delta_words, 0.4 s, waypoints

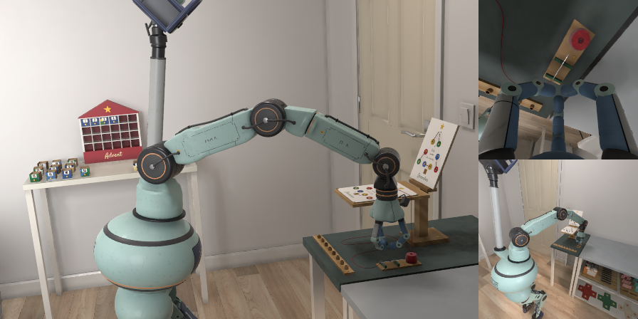R 377 654 1504, -1 100 0, 18 0 -98, 10, tips 0 -13 133, 11 7 133, -11 7 133. Base. Camera 1517, -2 24 97, 100 7 0

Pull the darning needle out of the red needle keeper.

R right 32 down 46 away 9 tipaway 0 close 1t500500500i500500500m500500500 B500500500
